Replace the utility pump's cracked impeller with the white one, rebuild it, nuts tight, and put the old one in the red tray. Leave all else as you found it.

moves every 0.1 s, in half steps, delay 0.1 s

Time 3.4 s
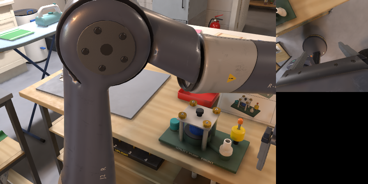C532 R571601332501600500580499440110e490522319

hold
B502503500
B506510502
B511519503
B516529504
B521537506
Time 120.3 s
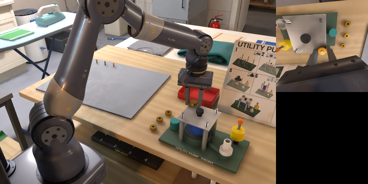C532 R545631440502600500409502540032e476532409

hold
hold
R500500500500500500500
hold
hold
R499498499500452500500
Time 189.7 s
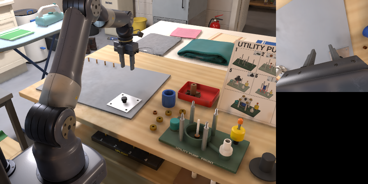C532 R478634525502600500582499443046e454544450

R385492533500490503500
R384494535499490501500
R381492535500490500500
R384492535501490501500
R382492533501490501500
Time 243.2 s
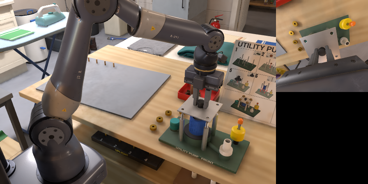C532 R548622425501600500583499444025e473529403

R499514501
R499516501
R500512500
R500510500
R499508499
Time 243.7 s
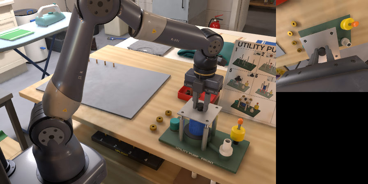C532 R548626425501600500583499444025e475530403

hold
hold
hold
R499510499
R499522499
R500522500
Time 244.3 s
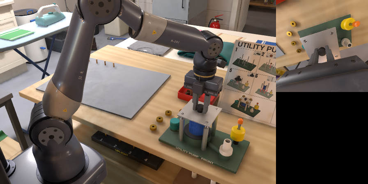C532 R548627425501600500583499444025e475530403

R500516500
R497508500
hold
hold
hold
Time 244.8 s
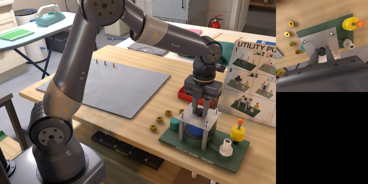C532 R548631425501600500583499444025e477531404

R499504499500500500521
hold
R500502500
hold
hold
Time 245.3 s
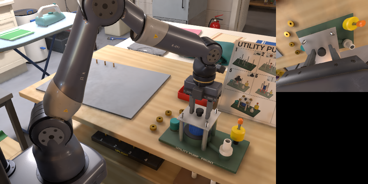C532 R548632425501600500583499444045e477531404

hold
R500486500
R500464500
R499450504500498500500
R495450512500494500500
R493462531500488500500
